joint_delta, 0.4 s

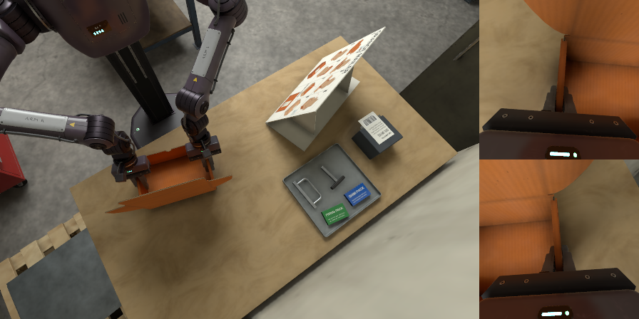R joints 97 39 -115 102 -63 -26 167, 558 -199 914, 44 -13 -89, -28 -96 0, 11. L joints 95 18 -114 80 -50 -12 136, 626 36 915, 43 -12 -89, -28 -96 0, 11. Torso joints 759. Base. Camera 905 -22 1786, -26 18 -95, 55 84 1

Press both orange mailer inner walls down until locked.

R499499500498501501498497 L498499500498500500499497 B500500500
